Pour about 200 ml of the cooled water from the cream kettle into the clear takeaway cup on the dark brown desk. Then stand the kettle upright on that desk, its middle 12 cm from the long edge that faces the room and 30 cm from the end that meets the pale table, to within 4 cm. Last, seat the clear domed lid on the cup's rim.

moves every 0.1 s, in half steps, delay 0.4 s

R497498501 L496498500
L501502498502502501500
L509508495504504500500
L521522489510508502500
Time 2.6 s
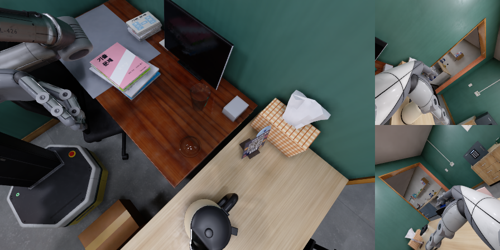C567 R393605149566505575575489435104t509490633i525612635m507613635r489613631e272656145 L450561268552513416415497447104t509510633i525388635m506387635r489387631e412605364

L535534482516512504500
L548546476522516504500
L559556470526520504500
L565564466529522507500
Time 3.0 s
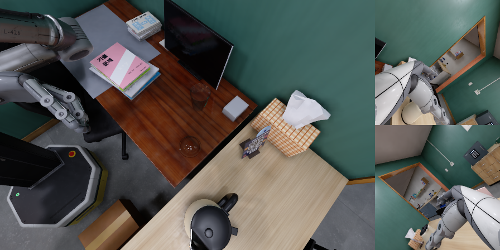C567 R393605149566505575575489435104t509490633i525612635m507613635r489613631e272655145 L451563267550515415414498449104t509510633i525388635m506387635r489387631e412606364

L567566466529522507500
L567566466530522505500
L568566464530522505500
L570564465530522505500e522468476
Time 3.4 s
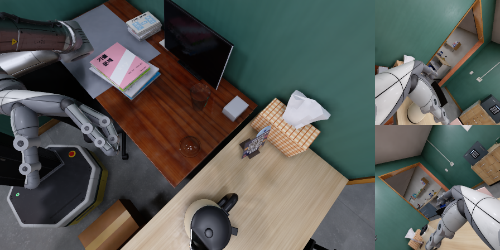C567 R393605149566505575575489435104t509490633i525612635m507613635r489613631e272655145 L462574261539531413409502460104t509510633i525388635m506387635r489387631e411608365

R496498499 L569562467530522505500e529478464
Re503500503 L567560471531520504500e534490453
L564554474530520499500
L561550481530518495500
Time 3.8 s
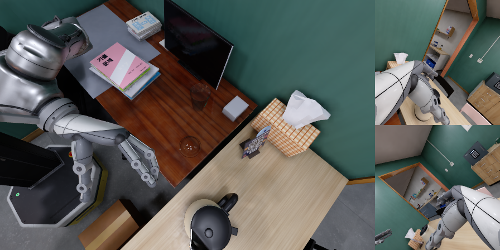C567 R393605149566505575575489435104t509490633i525612635m507613635r489613631e272655145 L476589254523551417403504475104t509510633i525388635m506387635r489387631e412603364

L558544489532516491500
L555536496531516486500
L554532500532516485500
L553532502531516482500
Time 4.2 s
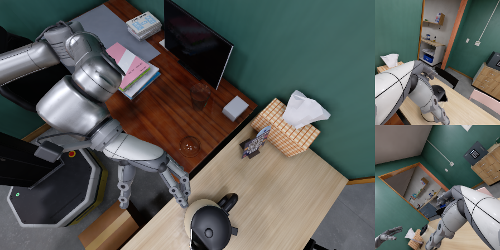C567 R393605149566505575575489435104t509490633i525612635m507613635r489613631e272655145 L489602248511568428401506491104t509510633i525388635m506387635r489387631e418601356

L553532502531514482500
L552532503531514482500
L552532503531514482500
L553532502531514482500
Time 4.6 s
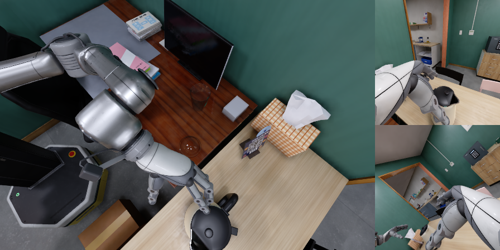C567 R393605149566505575575489435104t509490633i525612635m507613635r489613631e272656145 L501611248509582443401515505104t509510633i525388635m506387635r489387631e423603347

L553532502531516482500
L551532501531516482500
L551534503531514482500
L547540501527512485500
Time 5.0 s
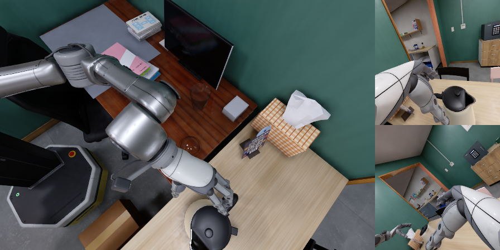C567 R393605149566505575575489435104t509490633i525612635m507613635r489613631e272655145 L513619249514591461405524520104t509510633i525388635m506387635r489387631e427604339

L541544499522510487500
L532554495515508489500e507516466
L524564494510506491500e506494479
L519564497e507484481
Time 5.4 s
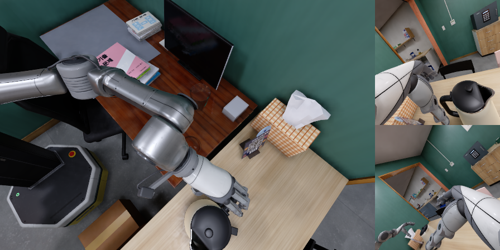C567 R393605149566505575575489435104t509490633i525612635m507613635r489613631e272655145 L525627250522595479411528536104t509510633i525388635m506387635r489387631e430606330

L513556499e504488484
L505544498e507490483
L501532498e506492485
L500512500
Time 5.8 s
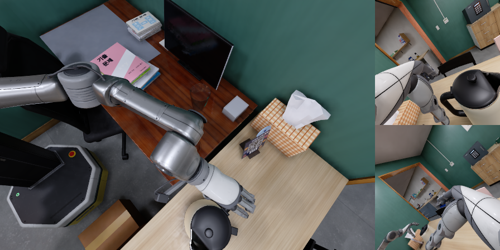C567 R393605149566505575575489435104t509490633i525612635m507613635r489613631e272656145 L532639250526596488415529544104t509510633i525388635m506387635r489387631e432607324

L498502499
hold
hold
hold
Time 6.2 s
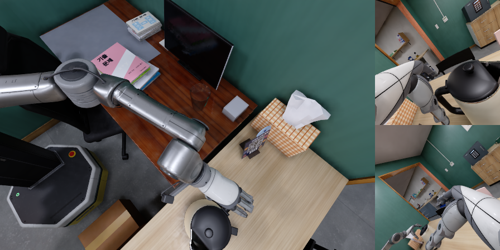C567 R393605149566505575575489435104t509490633i525612635m507613635r489613631e272656145 L534648249527596488415529544104t509510633i525388635m506387635r489387631e432604323

hold
L494496500
L491494501
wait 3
L498504499
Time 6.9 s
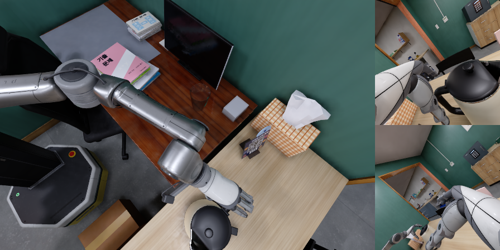C567 R393605149566505575575489435104t509490633i525612635m507613635r489613631e272656145 L534648249527595488415530544104t509510633i525388635m506387635r489387631e432604322

L499512497
L501524496
L503536497500498500500
L503546499e502518479
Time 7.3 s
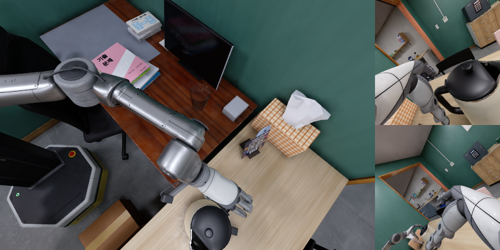C567 R393605149566505575575489435104t509490633i525612635m507613635r489613631e272656145 L533648249527595488415530544104t509510633i525388635m506387635r489387631e432603323

L499550502e503512482
L492540510499496502500
L483528521500492506500
L473510537497488512500
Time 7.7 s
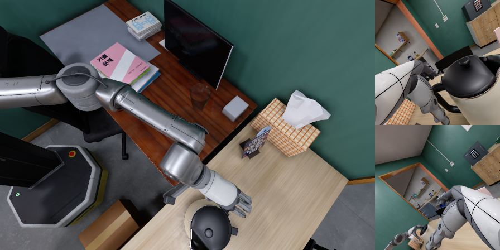C567 R393605149566505575575489435104t509490633i525612635m507613635r489613631e272656145 L534654249527596488415529543104t509510633i525388635m506387635r489387631e432606321

L465498546493484517500
L457492554491480522500
L452490550490476526500i499505502
L453490544488476525500i499506502
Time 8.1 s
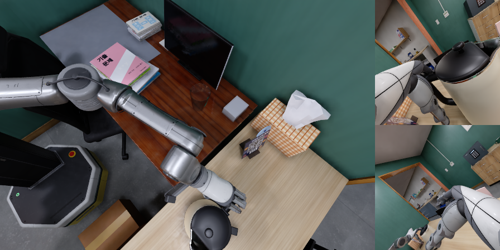C567 R393605149566505575575489435104t509490633i525612635m507613635r489613631e272656145 L533662251524596488413527540104t509510633i525385634m506387635r489387631e432607321

L454490535485476522500i500506502
L459492527478478517500i500506502
L467494519473482515500i500504501
L476496512468484509500i500503501
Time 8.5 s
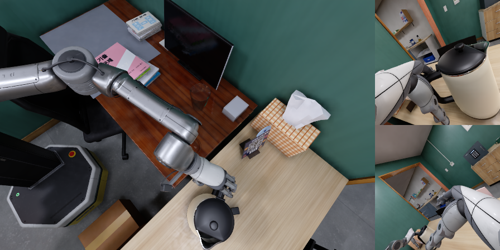C567 R393605149566505575575489435104t509490633i525612635m507613635r489613631e272656145 L525661261511598484404515525104t509510633i525384634m506387635r489387631e430602331

L482498508467486506500
L483500504464486503500i501499500
L486500503463486501500
L484502502464486499500
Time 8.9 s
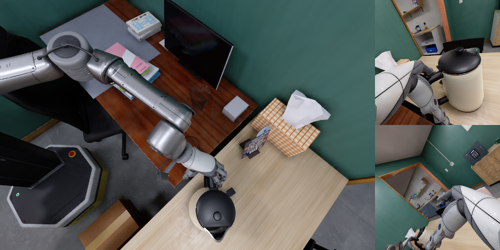C567 R393605149566505575575489435104t509490633i525612635m507613635r489613631e272656145 L518660266503595470401506509104t509510633i524391636m506387635r489387631e427598340

L483504504464486499500i499500500
L483504504462484498500
L484506502463484496500
L483506500463484496500
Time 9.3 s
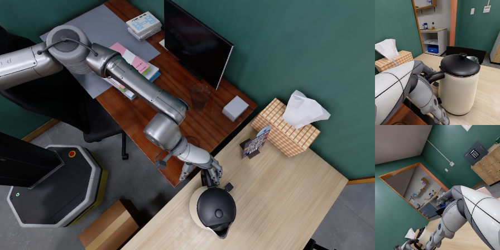C567 R393605149566505575575489435104t509490633i525612635m507613635r489613631e272656145 L515660266505585448400505497104t509510633i526389635m506387635r489387631e423599347

Re506500502 L480508496464486494500e490520513
L479508494465488495500e483558521
L479510494466488493500i499503501e471600529
L482512497466486493500i498505502e459638527
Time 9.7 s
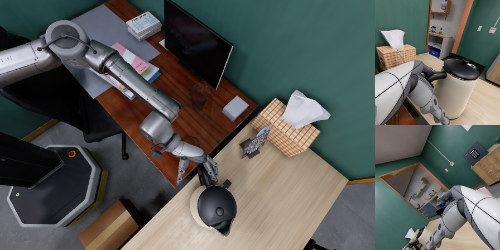C567 R393605149566505575575489435104t509490633i525612635m507613635r489613631e272656145 L513661266513569429401504485104t509510633i525387635m506387635r489387631e420600352

L484510498465484491500i498506502e448660518
L485508500463482490500
L483506500464482488500
L484506498465482486500e426670458
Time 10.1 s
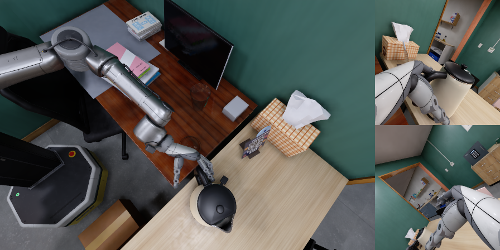C567 R393605149566505575575489435104t509490633i525612635m507613635r489613631e272656146 L510661265522550416403503476104t509510633i526385634m506387635r489387631e417608357

L484506498465482486500e424662438
L486508499468484488500e430638427
L488506497472486489500
L490504498480488490500
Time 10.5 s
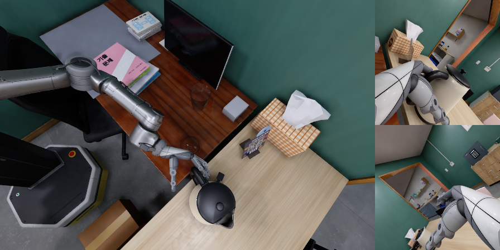C567 R393605149566505575575489435104t509490633i525612635m507613635r489613631e272656146 L508662264534527410406502465104t509510633i524388635m506387635r489387631e405639360

L493502497486490492500i500501500
L494500498i501501500
L496500499496498499500i501500500
R497498501 Li501498500
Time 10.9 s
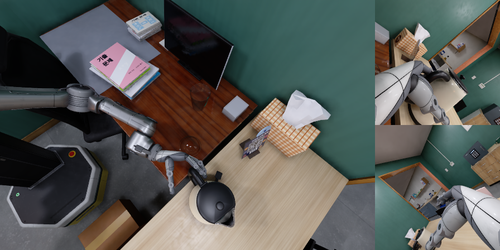C567 R393605149566505575575489435104t509490633i525612635m507613635r489613631e272656146 L506663264544505410410500456104t509510633i524389635m506387635r489387631e392665349

hold
Li500499500
hold
hold
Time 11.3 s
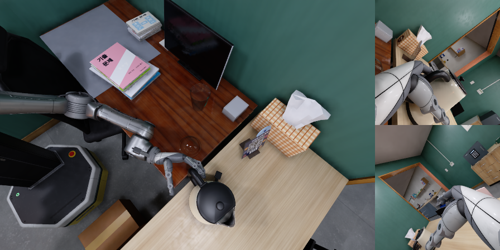C567 R393605148566505575575489435104t509490633i525612635m507613635r489613631e272656146 L505663263547500412412500453104t509510633i525389635m506387635r489387631e388671343

L498496499
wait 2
L502496501496500499500
L503496503495500496500
L509496506490500494500
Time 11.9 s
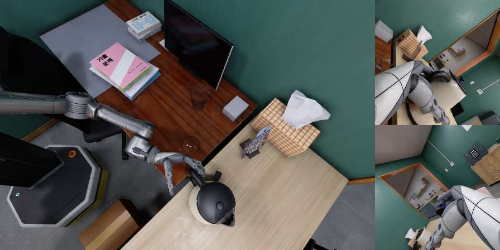C567 R393605149566505575575489435104t509490633i525612635m507613635r489613631e272656146 L505663263547500412412500453104t509510633i525388635m506387635r489387631e388671343

L512496507486498492500
L516496508482498491500
L513496510482500491500e521490491
L510496508486500492500e520486497
L506496507491498494500e516490498
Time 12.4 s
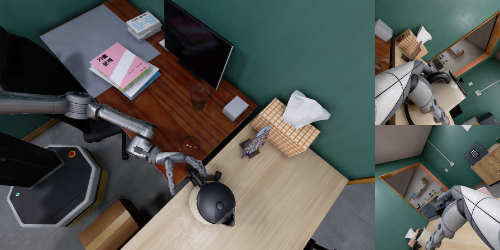C567 R393605149566505575575489435104t509490633i525612635m507613635r489613631e272656146 L507663264547496412412500453104t509510633i525388635m506387635r489387631e389671343

L501496503e509496495
Le504498495
hold
hold
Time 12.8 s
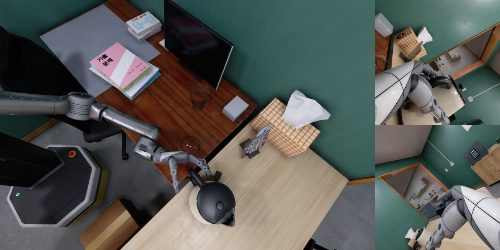C567 R393605149566505575575489435104t509490633i525612635m507613635r489613631e272656146 L510662266546483413412500453104t509510633i525388635m506387635r489387631e392669342

hold
L498496499e509492504
Le517482511
Le522474515
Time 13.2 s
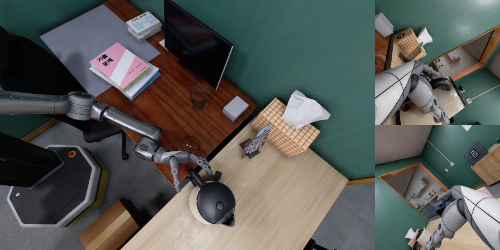C567 R393605149566505575575489435104t509490633i525612635m507613635r489613631e272656146 L510662266547481414412500452104t509510633i525388635m506387635r489387631e392668341

Le523468518
Le529460520
Le532454521
L498496499e536448518
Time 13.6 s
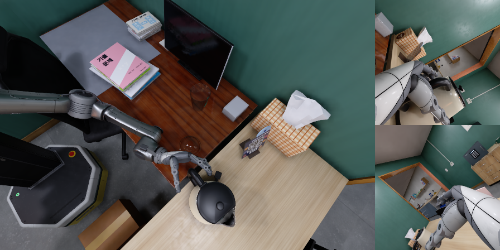C567 R393605149566505575575489435104t509490633i525612635m507613635r489613631e272656146 L511662266547481414412500452104t509510633i525388635m506387635r489387631e393667343

Le538444517
L496496499e540440514
Le541438510
Le542434502
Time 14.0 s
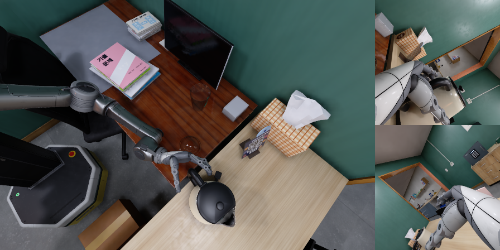C567 R393605149566505575575489435104t509490633i525612635m507613635r489613631e272656146 L511662266547481414412500452104t509510633i525388635m506387635r489387631e398659347

Le542436497
L498496499e540436492
Le540440486
Le537440482
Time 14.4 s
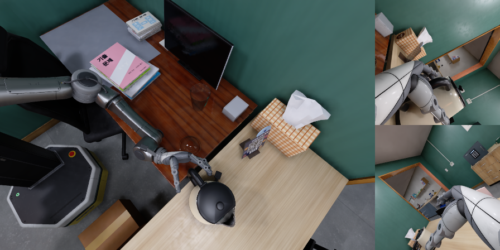C567 R393605149566505575575489435104t509490633i525612635m507613635r489613631e272656146 L510662266547481414412500452104t509510633i525388635m506387635r489387631e406647351

Le535444477
Le531448476
Le531452471
Le530454469
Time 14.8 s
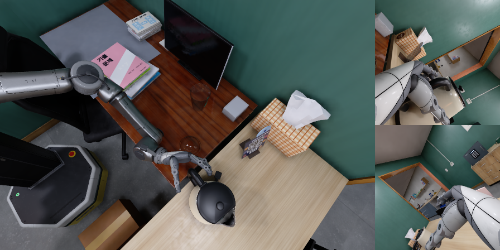C567 R393605149566505575575489435104t509490633i525612635m507613635r489613631e272656146 L511662266547480414412500452104t509510633i525388635m506387635r489387631e414634350

Le529454464
Le528460462
L497498501e522468466
hold
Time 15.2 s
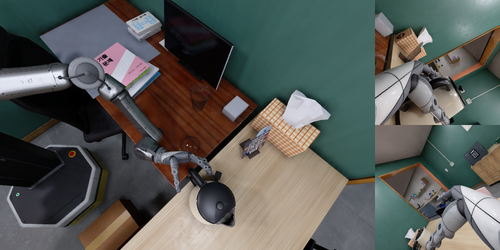C567 R393605149566505575575489435104t509490633i525612635m507613635r489613631e272656146 L511662266547480414412500452104t509510633i525388635m506387635r489387631e420623346

hold
hold
hold
L496498499504498501500
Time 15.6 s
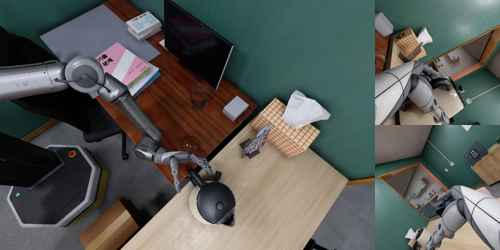C567 R393605149566505575575489435104t509490633i525612635m507613635r489613631e272656145 L511662266547481414412500452104t509510633i525388635m506387635r489387631e426614340

L499500497506496502500
L500500496510492506500
L502502494513490510500
L502500494517488511500
L501502496517488511500
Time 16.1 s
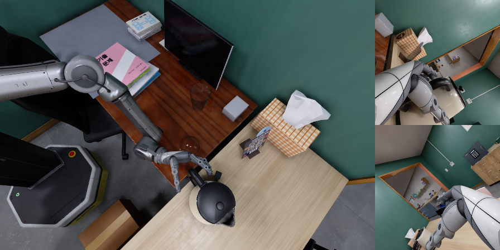C567 R393605149566505575575489435104t509490633i525612635m507613635r489613631e272656146 L511662266547482414412500452104t509510633i525388635m506387635r489387631e426613339

L500500496514490508500
L499498497509494504500
hold
L498498499
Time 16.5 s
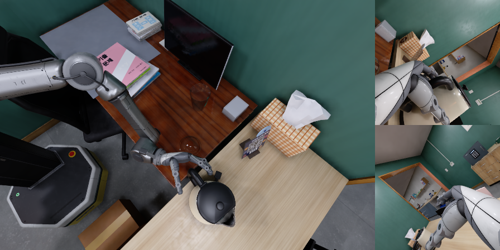C567 R393605149566505575575489435104t509490633i525612635m507613635r489613631e272656146 L512663265554492416416500446104t509510633i525388635m506387635r489387631e426610340

hold
hold
Lm500508500r500507500
Li501506502m500519501r500517502
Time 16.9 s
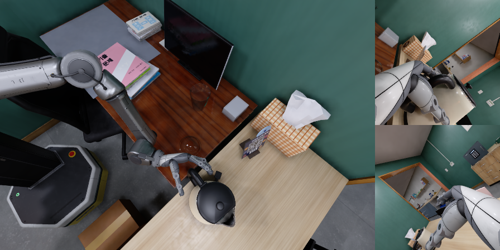C567 R393605149566505575575489435104t509490633i525612635m507613635r489613631e272656146 L512664265558500418418501442104t509510633i525388635m506387635r489387631e426609340

Li502520504m501518501r500519502
Li505520504m502513502r498519501
Li502520502m499519497r497519499
Li499520500m498519496r497519498
Li496519499m498518495r499518496
